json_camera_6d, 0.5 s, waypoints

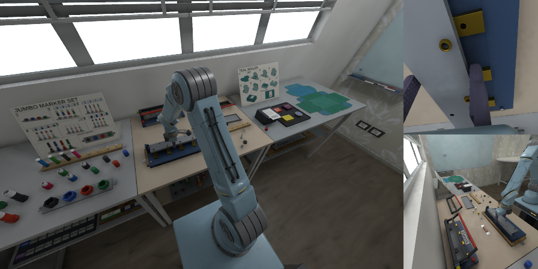R -160 61 781, 0 70 72, 38 66 -65, 62. Head -23 46. Camera 668, 0 -70 -72
{"arm": {"position": [-0.160, 0.061, 0.781], "rotation": [0.925, -0.271, 0.267, 0.380, 0.663, -0.645], "gripper": 0.062}, "head": [-0.409, 0.800]}

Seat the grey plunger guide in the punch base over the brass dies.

{"arm": {"position": [-0.160, 0.060, 0.782], "rotation": [0.928, -0.265, 0.260, 0.372, 0.665, -0.648], "gripper": 0.045}, "head": [-0.408, 0.800]}
